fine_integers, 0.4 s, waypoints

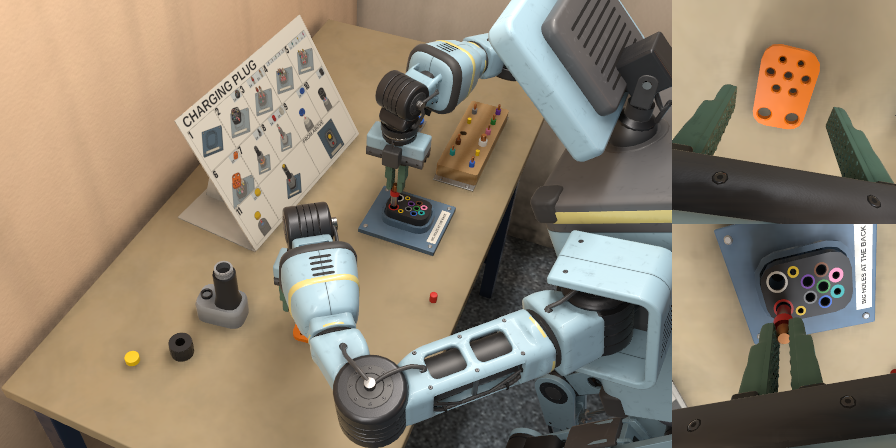R 498 3 106, 0 -1 -100, -99 -12 0, 10. L 502 307 46, 0 -1 -100, 96 27 0, 76. Base. Camera 42 988 1091, 36 -60 -71, -86 -52 0
49798,284,10563,23475,-20776,39,1041,50184,30673,4571,18945,24991,-56,7561,0,0,0

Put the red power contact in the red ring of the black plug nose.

49851,403,8501,23472,-20773,39,10,50190,30665,4562,18946,24994,-56,7561,0,-4,0
